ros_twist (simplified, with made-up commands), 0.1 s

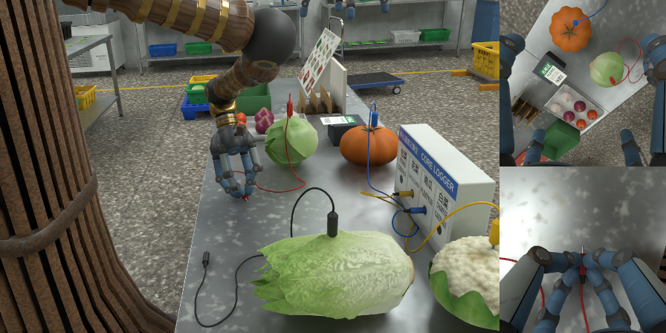R 377 145 27, 21 -49 -85, -89 26 -37, 13, tips 0 -15 176, 13 0 175, 3 17 177, -17 -3 177. L 665 385 456, 0 0 -100, 0 -100 0, 195, tips 0 110 179, 110 0 179, 0 -110 179, -110 0 179. Camera 479 -912 571, -7 91 -41, 100 5 -5

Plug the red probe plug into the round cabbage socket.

right_twist: {linear: {x: 0.000, y: -0.001, z: 0.069}, angular: {x: 0.00, y: 0.00, z: 0.00}}
right_gripper: {position: 0.009}
right_thumb: {thumb_x: 0.000, thumb_y: 0.000, thumb_z: 0.000}
right_index: {index_x: 0.000, index_y: 0.000, index_z: 0.000}
right_middle: {middle_x: 0.000, middle_y: 0.000, middle_z: 0.000}
right_ring: {ring_x: 0.000, ring_y: 0.000, ring_z: 0.000}
left_twist: {linear: {x: 0.000, y: 0.001, z: 0.000}, angular: {x: 0.00, y: 0.00, z: 0.00}}
left_gripper: {position: 0.195}
left_thumb: {thumb_x: 0.000, thumb_y: 0.000, thumb_z: 0.000}
left_index: {index_x: 0.000, index_y: 0.000, index_z: 0.000}
left_middle: {middle_x: 0.000, middle_y: 0.000, middle_z: 0.000}
left_ring: {ring_x: 0.000, ring_y: 0.000, ring_z: 0.000}
